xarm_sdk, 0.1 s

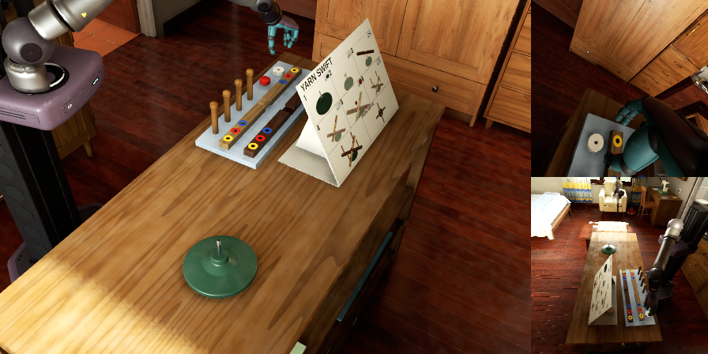R 549 538 117, 0 0 -100, 46 89 0, 54, tips 15 12 124, 24 81 125, 6 82 125, -10 40 66, -22 39 60. Camera 929 -912 979, -20 69 -69, 96 29 2
arm.set_servo_cartesian([549.4, 538.4, 117.0, -180.0, -0.1, 152.8])
arm.set_gripper_position(478)
arm.move_thumb(15.1, 12.3, 124.4)
arm.move_index(23.5, 81.1, 125.4)
arm.move_middle(6.2, 81.5, 125.1)
arm.move_ring(-10.0, 40.1, 65.8)
arm.move_little(-21.5, 39.1, 59.5)

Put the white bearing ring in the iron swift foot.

arm.set_servo_cartesian([549.2, 538.7, 112.1, -179.9, -0.1, 152.8])
arm.set_gripper_position(481)
arm.move_thumb(15.3, 11.9, 124.4)
arm.move_index(23.7, 81.2, 125.4)
arm.move_middle(6.5, 81.5, 125.0)
arm.move_little(-21.1, 38.4, 59.7)
